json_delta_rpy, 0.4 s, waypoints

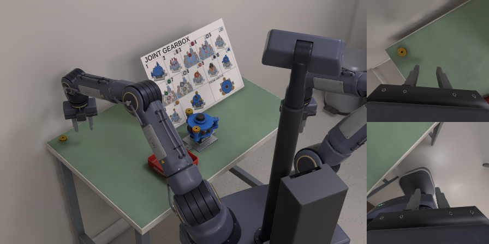R 254 -247 132, 0 0 -100, -24 -97 0, 35. L 607 402 79, 11 -2 -99, -20 -98 0, 42. Base. Camera -775 595 1282, 69 -29 -66, -39 -92 0

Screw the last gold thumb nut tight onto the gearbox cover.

{"right": {"position": {"x": 0.1, "y": 0.4, "z": 0.0}, "rotation": {"roll": 0.0, "pitch": 0.1, "yaw": 0.0}}, "left": {"position": {"x": 40.5, "y": 74.3, "z": -36.6}, "rotation": {"roll": -0.4, "pitch": -1.5, "yaw": 25.1}}}
